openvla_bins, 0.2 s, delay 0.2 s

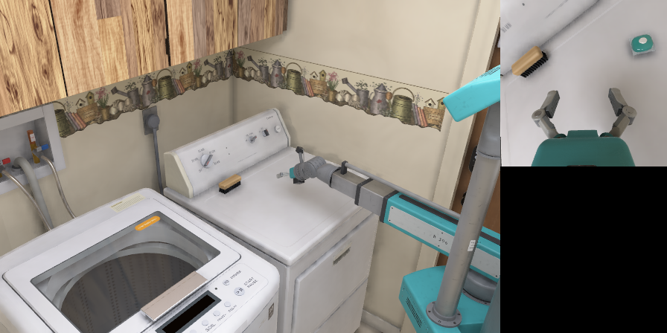R 146 44 1885, -49 21 84, 87 9 48, 70. Camera 1935, 1 -88 -48

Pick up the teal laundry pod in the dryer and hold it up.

143 117 157 129 148 118 255
